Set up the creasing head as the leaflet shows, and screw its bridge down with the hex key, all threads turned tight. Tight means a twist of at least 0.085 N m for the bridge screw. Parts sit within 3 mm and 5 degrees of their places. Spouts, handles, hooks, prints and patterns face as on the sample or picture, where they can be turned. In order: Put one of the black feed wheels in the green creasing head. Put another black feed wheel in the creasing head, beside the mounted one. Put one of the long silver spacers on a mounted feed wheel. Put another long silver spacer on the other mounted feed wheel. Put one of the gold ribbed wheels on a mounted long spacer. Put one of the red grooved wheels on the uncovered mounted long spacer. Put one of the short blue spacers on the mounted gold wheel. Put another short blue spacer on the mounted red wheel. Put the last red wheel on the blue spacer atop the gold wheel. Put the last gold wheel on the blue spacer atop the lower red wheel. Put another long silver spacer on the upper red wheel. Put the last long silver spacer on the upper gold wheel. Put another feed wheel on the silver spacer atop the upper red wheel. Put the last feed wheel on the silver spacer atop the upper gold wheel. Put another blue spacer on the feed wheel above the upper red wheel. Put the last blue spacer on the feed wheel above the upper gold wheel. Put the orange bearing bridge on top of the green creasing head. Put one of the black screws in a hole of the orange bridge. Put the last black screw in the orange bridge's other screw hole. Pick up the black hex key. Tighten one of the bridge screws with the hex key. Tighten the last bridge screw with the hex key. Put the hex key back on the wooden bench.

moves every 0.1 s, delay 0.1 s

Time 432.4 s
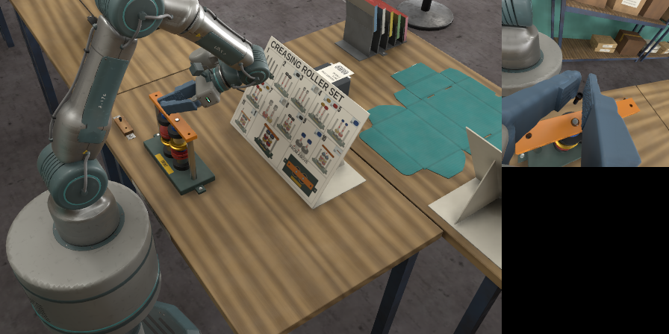C545 R441717519410542493493500600008e440627486

R518509480
hold
hold
hold
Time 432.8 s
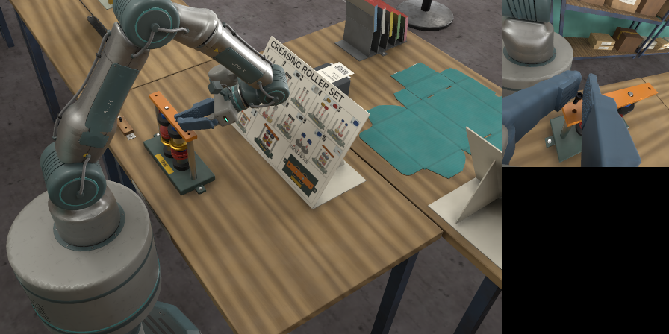C545 R450720510409542496496500600008e446629483

R500500500
hold
R500500500502500500500
R501501499505500499500
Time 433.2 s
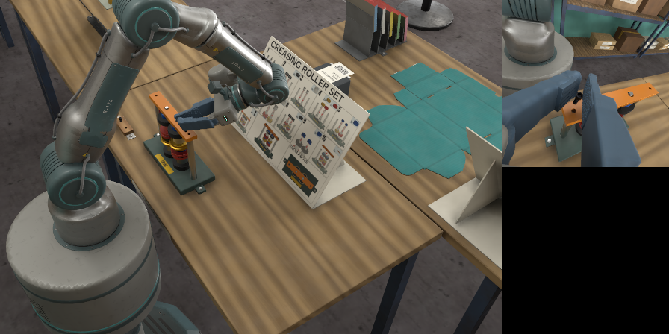C545 R450721510409542496495501600008e446630483

R503502499506500499500
R503502499506500499500
R502502500
R500502500
